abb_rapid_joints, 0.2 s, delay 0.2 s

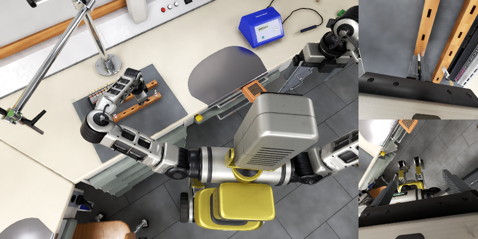R joints 169 28 -123 80 -27 115 -134, 295 -172 427, 0 0 -100, 0 -100 0, 110. L joints -21 122 4 105 -64 66 -40, 383 416 52, 0 0 -100, 83 55 0, 4. Torso joints 353. Base. Camera -135 212 1033, 40 1 -92, 3 -100 0
T_ROB_R: MoveAbsJ [169.2,27.8,-123.3,79.8,-26.9,115.3,-134.4], vmax, fine, tool0;
T_ROB_R: g_MoveTo 110.0;
T_ROB_L: MoveAbsJ [-20.7,121.7,4.2,105.3,-64.2,65.8,-39.8], vmax, fine, tool0;
T_ROB_L: g_MoveTo 3.8;
Set_torso [353.0];
Set_base [0.0,0.0,0.0];

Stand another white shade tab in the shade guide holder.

T_ROB_L: MoveAbsJ [-16.1,123.6,6.2,101.7,-59.8,73.1,-42.8], vmax, fine, tool0;
T_ROB_L: g_MoveTo 0.0;
